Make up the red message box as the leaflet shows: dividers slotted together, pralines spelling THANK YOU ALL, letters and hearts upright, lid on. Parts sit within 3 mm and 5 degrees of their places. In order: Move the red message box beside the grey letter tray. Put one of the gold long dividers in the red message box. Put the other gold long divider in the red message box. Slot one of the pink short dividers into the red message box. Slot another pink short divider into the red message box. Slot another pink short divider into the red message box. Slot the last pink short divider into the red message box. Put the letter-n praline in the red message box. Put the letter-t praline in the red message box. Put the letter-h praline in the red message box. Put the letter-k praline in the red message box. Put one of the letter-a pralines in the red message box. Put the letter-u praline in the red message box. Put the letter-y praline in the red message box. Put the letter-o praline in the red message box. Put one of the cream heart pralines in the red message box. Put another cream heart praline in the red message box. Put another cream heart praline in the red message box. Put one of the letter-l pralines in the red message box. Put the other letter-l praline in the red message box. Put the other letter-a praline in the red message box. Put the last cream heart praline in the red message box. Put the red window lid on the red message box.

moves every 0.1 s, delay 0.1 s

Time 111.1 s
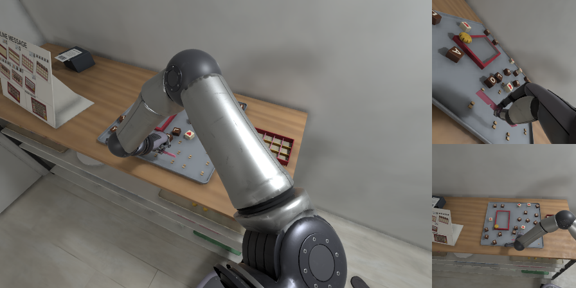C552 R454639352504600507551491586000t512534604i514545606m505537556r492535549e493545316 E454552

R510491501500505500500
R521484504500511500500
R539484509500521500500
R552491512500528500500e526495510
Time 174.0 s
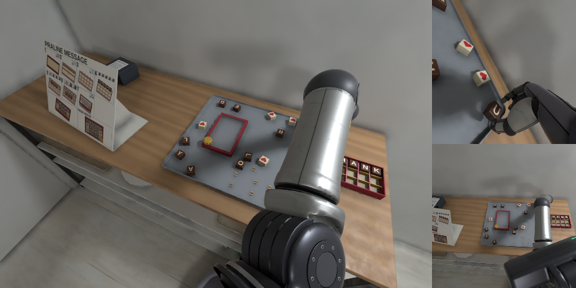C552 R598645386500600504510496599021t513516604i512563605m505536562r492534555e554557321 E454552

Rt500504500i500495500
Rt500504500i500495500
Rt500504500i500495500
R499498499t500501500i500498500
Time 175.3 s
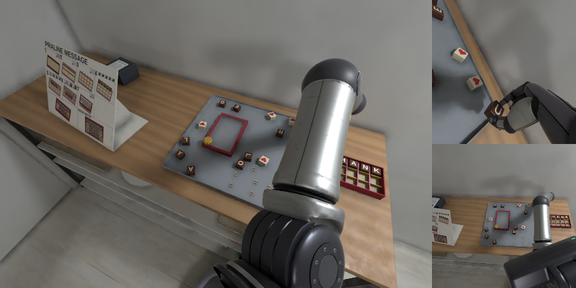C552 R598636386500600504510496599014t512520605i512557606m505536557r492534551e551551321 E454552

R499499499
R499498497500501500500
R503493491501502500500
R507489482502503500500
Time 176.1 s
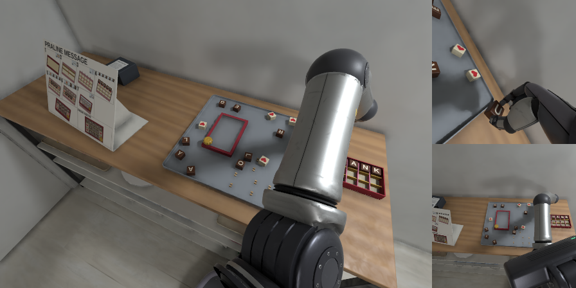C552 R604633374501600508517492598014t512520605i512557606m505536557r492534551e552544318 E454552

R526500445505509499500
R526500444505509499500e512498493
R526500444505509498500e514502494
R525500445505509498500e514505495
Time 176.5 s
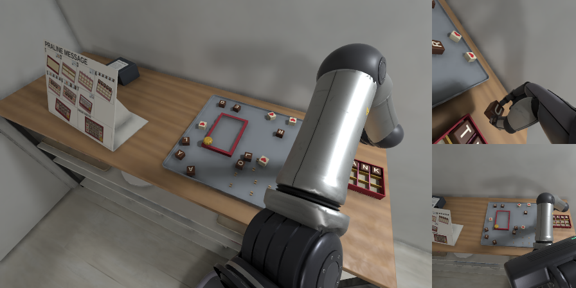C552 R613634357503599513526486595014t512520605i512557606m505536557r492534551e554543317 E454552

R523500449504508498500e514508496
R520500455503507499500
R516504465503506499500
R512508474502505499500
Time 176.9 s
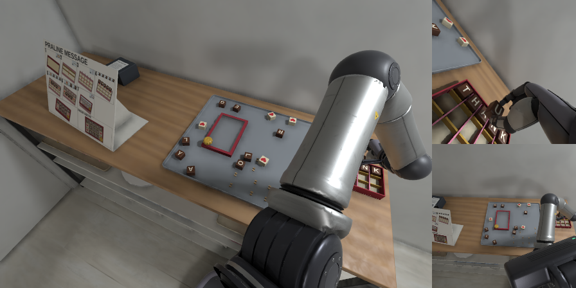C552 R621634338507598519536480591014t512520605i512557606m505536557r492534551e559545315 E454552

R508511482
R505509488501502499500
R502506493
R500504496
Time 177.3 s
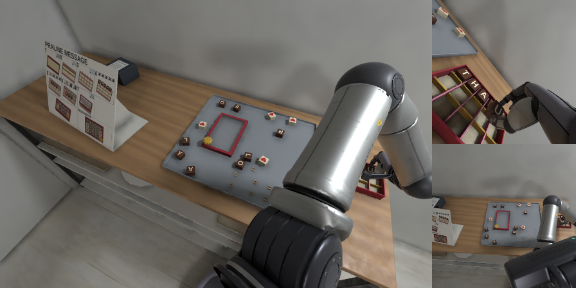C552 R625637331509598520540478589014t512520605i512557606m505536557r492534551e563550314 E454552

hold
hold
R499499500
hold
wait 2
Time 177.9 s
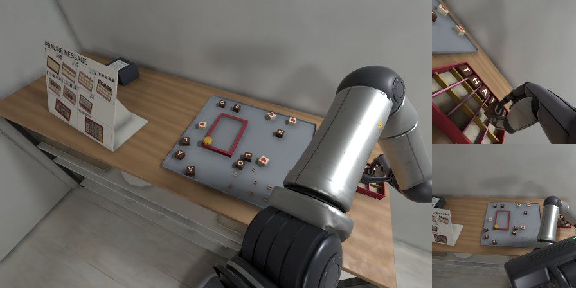C552 R626638330509597521540477589014t512520605i512557606m505536557r492534551e564551314 E454552

hold
R499503499502500500500
R499509499503499500500
R499515499
R500517500
R500515500
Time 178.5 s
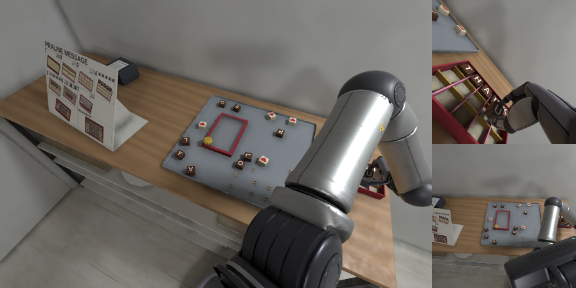C552 R626641330509597523539475589014t512520605i512557606m505536557r492534551e565553314 E454552

R499510500
hold
hold
R499500499
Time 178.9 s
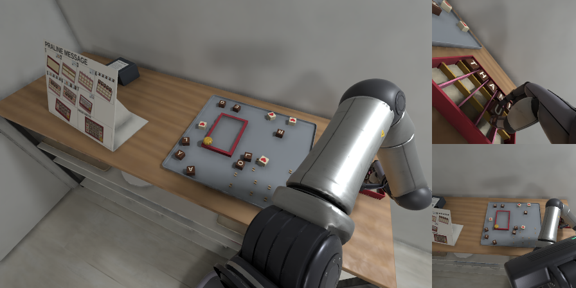C552 R626646330509597523539475589013t512521605i512557606m505536557r492534551e567556313 E454552

hold
R499500500
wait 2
R499499500t501504499i501495499
Rt500502500i500498500
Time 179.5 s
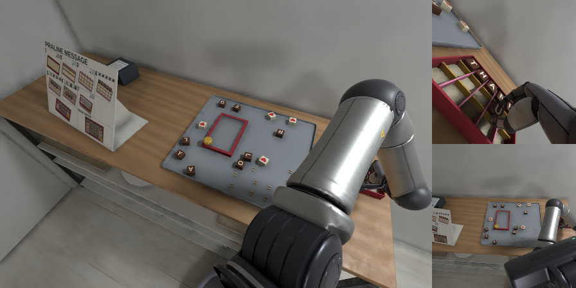C552 R626646330509597523539475589013t512521605i512557606m505536557r492534551e567556313 E454552

Rt500499500i500501500
R499498499t500498500i500502500
R499494499t500497500i500503500
R499488500t500496500i500504500
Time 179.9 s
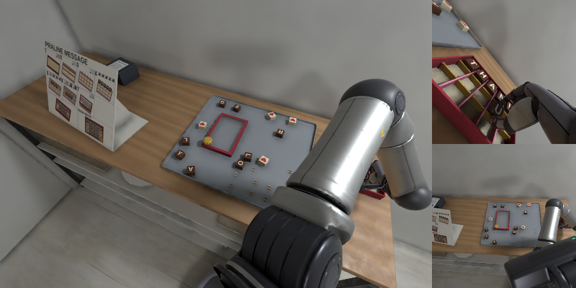C552 R626646330509597523539475589016t512519605i512559606m505536557r492534551e567556313 E454552

R497480501t500492500i500508500m500500502r500500502
R495476501500499500500t500494500m500500504r500500503
R487481502500497501500m500500504r500500503
R478490503499494501500i500501500r500500503
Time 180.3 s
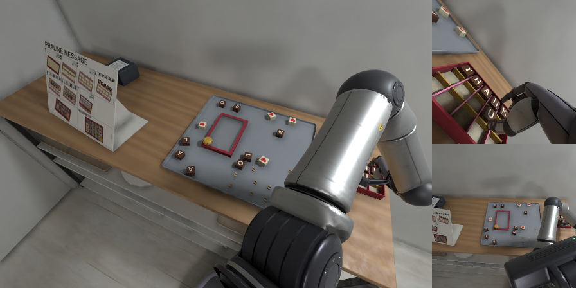C552 R625639330509597523539475589026t512513605i512567606m505536560r492534553e565552314 E454552

R462496507499490501500m500500502e488483501
R448499510498487500500e484479501
R438499512498485500500
R433499512497483500500
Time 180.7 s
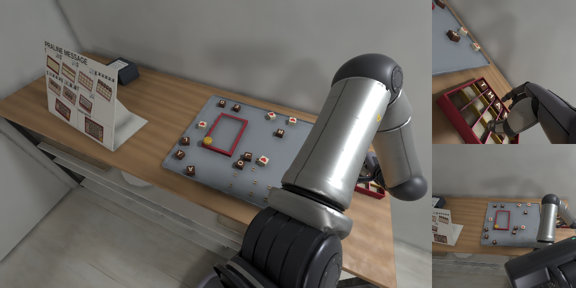C552 R608638333505597522525477594027t512512605i512567606m505536562r492534555e558544315 E454552

R432499512497482501500
R432499513497482501500
R432499513497482501500
R431499513497483500500e476481498
